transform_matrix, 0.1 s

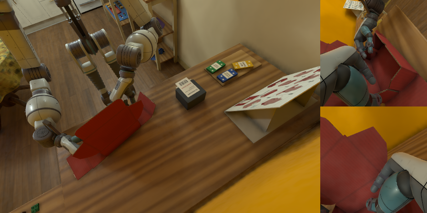R 589 -158 67, 9 96 -28, 100 -8 5, 5, tips 21 39 153, 23 77 155, 9 53 95. L 540 23 98, 37 5 -93, -20 98 -3, 14, tips 21 -34 153, 23 -82 155, 9 -55 89. Base. Camera 952 35 688, -49 18 -85, 50 86 -11
right matrix: -0.023 0.996 0.088 0.589 0.281 -0.078 0.956 -0.158 0.959 0.046 -0.278 0.067; gripper: 0.005; thumb: 0.021 0.039 0.153; index: 0.023 0.077 0.155; middle: 0.009 0.053 0.095
left matrix: -0.904 -0.205 0.374 0.540 -0.201 0.978 0.050 0.023 -0.376 -0.030 -0.926 0.098; gripper: 0.014; thumb: 0.021 -0.034 0.153; index: 0.023 -0.082 0.155; middle: 0.009 -0.055 0.089
base: 0.000 0.000 0.000

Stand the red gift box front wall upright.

right matrix: -0.011 0.996 0.086 0.588 0.268 -0.080 0.960 -0.158 0.963 0.033 -0.266 0.059; gripper: 0.007; thumb: 0.019 0.038 0.154; index: 0.022 0.080 0.156; middle: 0.008 0.053 0.094
left matrix: -0.910 -0.230 0.344 0.535 -0.274 0.958 -0.085 0.040 -0.310 -0.171 -0.935 0.122; gripper: 0.021; thumb: 0.021 -0.028 0.153; index: 0.022 -0.088 0.155; middle: 0.009 -0.055 0.091
base: 0.000 0.000 0.001
